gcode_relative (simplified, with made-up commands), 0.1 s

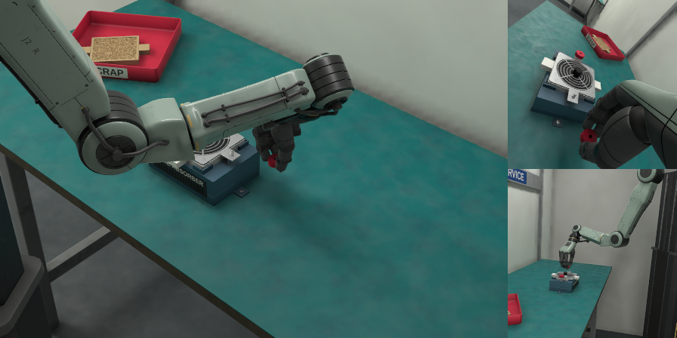R 425 -339 98, 0 -1 -100, 78 63 0, 18, tips 20 37 148, 31 74 150, 8 74 149, -13 50 69. Base. Camera -693 -530 992, 76 16 -63, 21 -98 1

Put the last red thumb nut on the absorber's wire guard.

G91 G1 X1.6 Y16.0 Z8.3 A-0.1 B-0.1 C3.6 S3.0
M100 (middle) 0.1 1.2 0.6
